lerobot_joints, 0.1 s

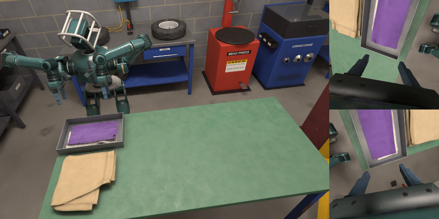R joints 141 39 -111 111 -67 82 -22, 425 -146 1067, 33 0 -94, 94 -3 33, 78. L joints 141 33 -112 108 -66 79 -25, 434 115 1067, 33 -1 -94, -94 4 -33, 77. Torso joints 285. Base. Camera 1434 325 1823, -72 9 -69, 17 98 -5
{"right_j1.pos": 140.8, "right_j2.pos": 39.2, "right_j3.pos": -110.8, "right_j4.pos": 111.2, "right_j5.pos": -67.3, "right_j6.pos": 82.0, "right_j7.pos": -22.1, "right_grip.pos": 71, "left_j1.pos": 140.9, "left_j2.pos": 33.3, "left_j3.pos": -111.8, "left_j4.pos": 108.1, "left_j5.pos": -65.8, "left_j6.pos": 78.7, "left_j7.pos": -25.1, "left_grip.pos": 70, "t1.pos": 284.9, "forward.pos": 0.0, "left.pos": 0.0, "turn_left.pos": 0.0}

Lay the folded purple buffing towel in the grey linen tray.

{"right_j1.pos": 143.2, "right_j2.pos": 40.0, "right_j3.pos": -110.2, "right_j4.pos": 111.8, "right_j5.pos": -67.3, "right_j6.pos": 82.9, "right_j7.pos": -22.1, "right_grip.pos": 71, "left_j1.pos": 143.1, "left_j2.pos": 34.7, "left_j3.pos": -111.4, "left_j4.pos": 108.7, "left_j5.pos": -65.7, "left_j6.pos": 79.8, "left_j7.pos": -25.6, "left_grip.pos": 73, "t1.pos": 284.9, "forward.pos": 0.0, "left.pos": 0.0, "turn_left.pos": 0.0}
